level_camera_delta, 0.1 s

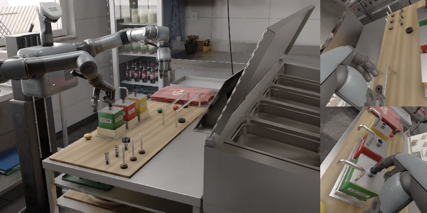R -258 485 1512, -4 100 -7, 60 8 80, 61, tips 17 -5 123, 28 100 124, 6 44 74, -13 40 66. L 2 408 1799, -1 100 1, -16 -1 99, 36, tips 17 -21 124, 26 -73 124, 6 -73 124, -13 -40 67. Base. Camera 649, -1 31 95, 100 2 0

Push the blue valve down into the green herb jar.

R498515496497500503484t500500500i498484502m500500500r500500500 L501501498500500500501t500500500i500500500m500500500r500500500 B500500500
